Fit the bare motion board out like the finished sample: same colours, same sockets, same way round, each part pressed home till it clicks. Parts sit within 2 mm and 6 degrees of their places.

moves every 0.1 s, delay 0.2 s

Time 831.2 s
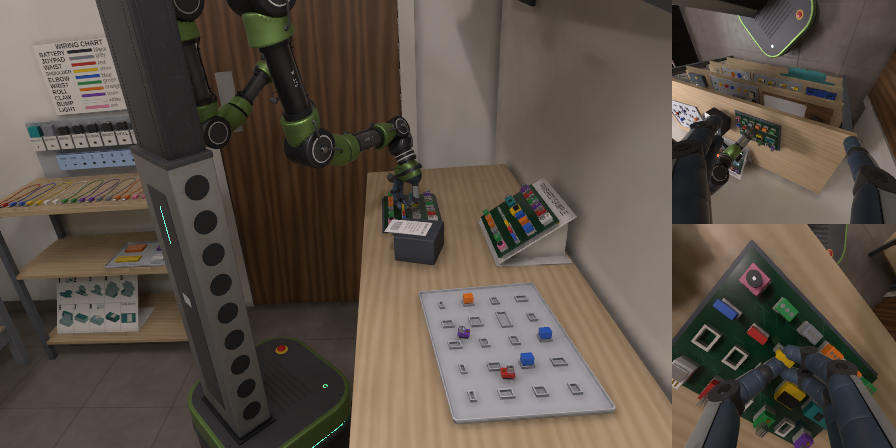C526 R538656593487599507432486572000t500494644i512507646m488502644e474585540 L462600662531588463510535593126t500575645i512426647m488426647e391587612

R499506499t500507497
hold
R499503499
R499501499
R499500499
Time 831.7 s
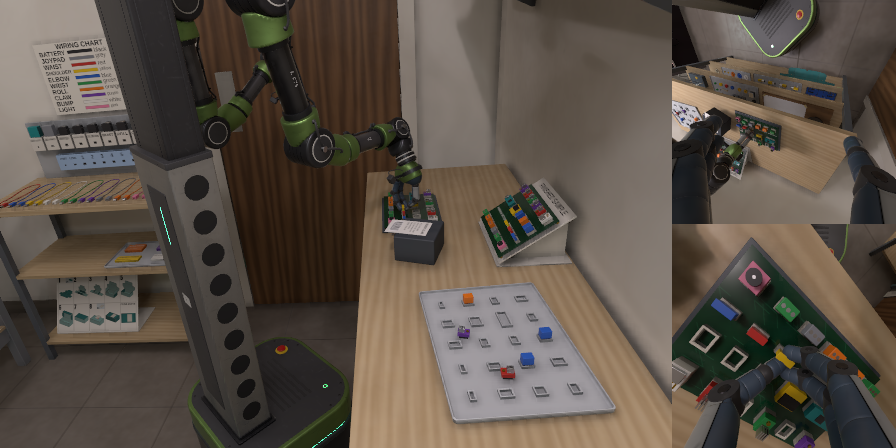C526 R538657593488599507432486572000t500494644i512507646m488502644e474585540 L462600662531588463510535593126t500575645i512426647m488426647e391587612

hold
hold
Rt500505498i500489495m500497498
R499500499t500502500i500496499m500499500
R499499499t500499500i500501500m500501500
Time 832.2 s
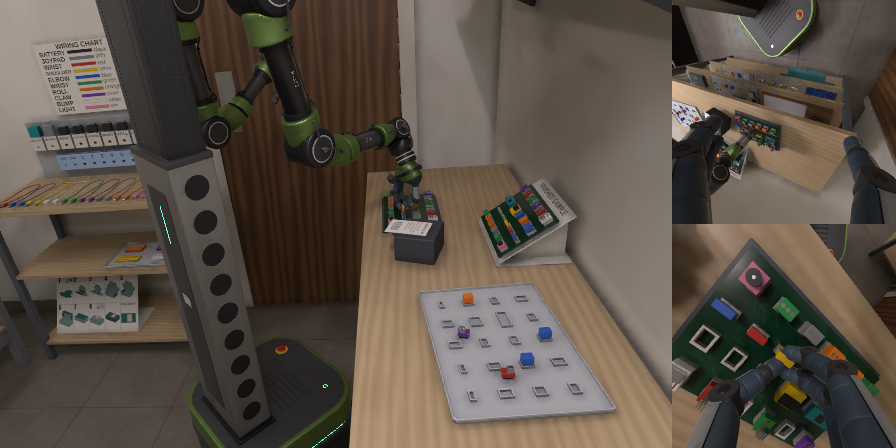C526 R538657593487599507432486572000t500494644i512507646m488502644e474585540 L462600662531588463510535593126t500575645i512426647m488426647e391587612

R499497499t500498500i500502500m500502500
R499492499t500497500i500503500m500504500
R499487499t500497500i500503500m500504500
R499484499i500502499
R499485499t500499499
